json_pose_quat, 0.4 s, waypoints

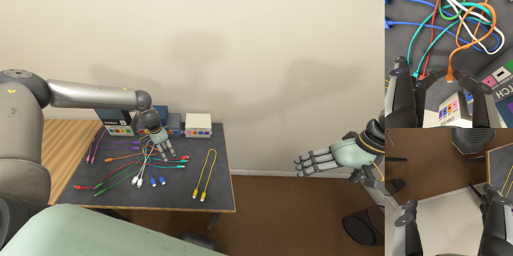R 424 -330 275, 0 0 -100, 0 100 0, 126, tips 0 -75 145, 23 74 147, 0 74 147, -23 74 147. L 519 275 67, 10 -9 -99, 74 68 1, 9, tips 0 17 144, 23 -86 142, 0 -11 145, -23 -78 145. Base. Camera 131 20 701, 64 17 -75, 25 -97 0
{"right": {"position": [0.424, -0.330, 0.275], "rotation": [0.001, 0.000, -1.000, 0.000], "gripper": 0.126, "thumb": [0.000, -0.075, 0.145], "index": [0.023, 0.074, 0.147], "middle": [0.000, 0.074, 0.147], "ring": [-0.023, 0.074, 0.147]}, "left": {"position": [0.519, 0.275, 0.067], "rotation": [0.063, 0.402, 0.913, -0.023], "gripper": 0.009, "thumb": [0.000, 0.017, 0.144], "index": [0.023, -0.086, 0.142], "middle": [0.000, -0.011, 0.145], "ring": [-0.023, -0.078, 0.145]}, "base": [0.000, 0.000, 0.000]}

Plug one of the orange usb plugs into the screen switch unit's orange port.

{"left": {"position": [0.509, 0.277, 0.030], "rotation": [0.048, 0.586, 0.808, -0.031], "gripper": 0.000, "thumb": [0.000, -0.002, 0.136], "index": [0.023, -0.089, 0.140], "middle": [0.000, 0.014, 0.132]}}
